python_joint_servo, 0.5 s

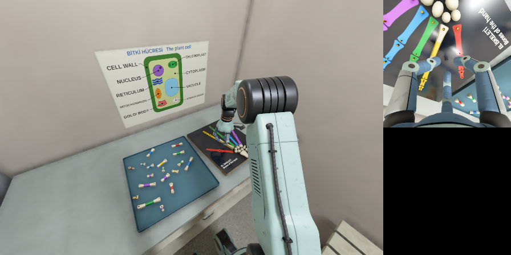R joints 33 30 87 7 57 -136, 437 -293 76, -4 2 -100, -17 98 2, 30, tips 0 -24 147, 20 12 147, -20 11 146. Torso joints 165. Base. Camera 53 165 646, 65 -41 -64, -53 -85 0
arm.servo_j([0.575, 0.517, 1.513, 0.116, 0.993, -2.381])
arm.gripper.move(0.030)
arm.move_thumb(0.000, -0.024, 0.147)
arm.move_index(0.020, 0.012, 0.147)
arm.move_middle(-0.020, 0.011, 0.146)
torso.move(0.165)
base.move(0.000, 0.000, 0.000)

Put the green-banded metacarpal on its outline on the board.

arm.servo_j([0.378, 0.309, 1.829, 0.120, 0.851, -1.692])
arm.gripper.move(0.031)
arm.move_index(0.021, 0.012, 0.147)
arm.move_middle(-0.020, 0.011, 0.147)
